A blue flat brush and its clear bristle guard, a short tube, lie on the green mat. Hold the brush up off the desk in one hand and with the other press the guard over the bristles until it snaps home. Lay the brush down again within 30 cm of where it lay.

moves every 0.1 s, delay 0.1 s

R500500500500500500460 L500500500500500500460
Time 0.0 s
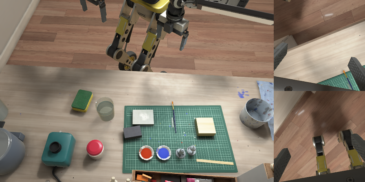C557 R453650449500600500423500564110e410604505 L537665422500600500577500436110e602629446

R501501498499499499460 L502501498498499501460
R504502495497498498460 L504503494495498503460
R508504490493497495462 L508507487490497507460e511524522
R512506485490495493500 L512511480484496511464e514537536
R515508481487493492500 L514514476480494514500
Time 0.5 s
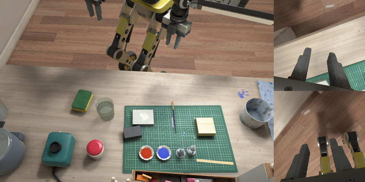C557 R456651446505600493421508561036e409605506 L540667418493599489579499439020e604634451

R516508479486492491500 L516515473479493516500
R516508479485492491500 L517515471479493517500
R516508479485493491500 L518515469479492517500
R516508479485493491500 L518516466480491518500
R516507478484493492500 L517517462482491519500
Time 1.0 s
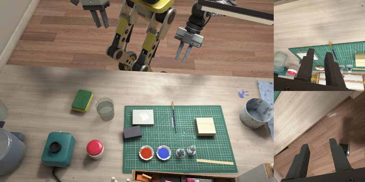C557 R464655435523592470417535544036e406614506 L548675403469582451587504450020e607657479

R516507479484494493500 L515519459485491518500
R516507479484494493500 L512521457490490517500
R516507479483494493500 L505521456497489512500
R516506480483494493500 L498522456505488506500
R515506480483494493500 L491521458513489500500
